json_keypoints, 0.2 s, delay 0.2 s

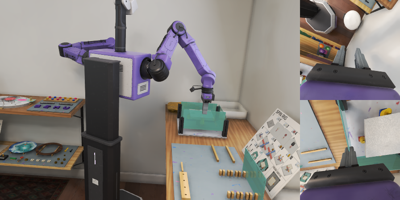R 306 -452 162, 0 0 -100, 88 47 0, 2. L 393 351 293, 0 0 -100, 71 71 0, 33. Base. Camera -1137 -930 666, 82 49 -29, 53 -85 5
{"right": {"points": [305.9, -451.7, 282.1, 296.2, -456.8, 162.1, 315.7, -446.4, 162.1]}, "left": {"points": [392.8, 350.3, 412.8, 411.8, 369.4, 292.9, 374.1, 331.8, 292.7]}, "base": [0.0, 0.0, 0.000]}

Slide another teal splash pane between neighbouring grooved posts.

{"right": {"points": [305.3, -451.7, 249.4, 296.4, -455.8, 129.4, 314.1, -446.3, 129.4]}, "left": {"points": [392.5, 350.3, 412.8, 411.5, 369.5, 292.9, 373.8, 331.8, 292.7]}}
